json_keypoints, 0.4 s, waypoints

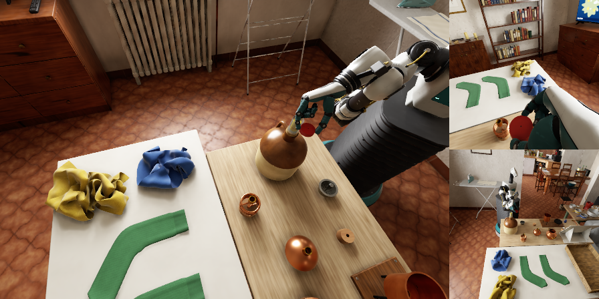R 628 -426 333, 64 20 -74, 30 -95 0, 25, tips 15 19 124, 15 73 125, 6 44 67, -10 41 60, -21 40 54. Base. Camera 1082 -454 794, -47 -24 -85, -53 85 5
{"arm": {"points": [550.9, -449.3, 422.4, 621.1, -404.3, 333.3, 634.4, -446.9, 333.4], "thumb": [15.4, 18.6, 124.2], "index": [14.9, 72.8, 125.4], "middle": [6.3, 43.8, 66.7], "ring": [-9.5, 40.9, 59.8], "little": [-20.9, 40.0, 53.8]}, "base": [0.0, 0.0, 0.000]}

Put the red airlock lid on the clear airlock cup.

{"arm": {"points": [499.7, -490.2, 411.7, 570.8, -449.7, 322.7, 580.5, -477.4, 322.6], "thumb": [16.4, 27.6, 123.2], "index": [16.0, 64.2, 124.4], "middle": [6.3, 44.3, 65.2], "ring": [-10.1, 42.5, 57.3], "little": [-21.0, 41.0, 52.8]}, "base": [0.1, 0.0, 0.000]}
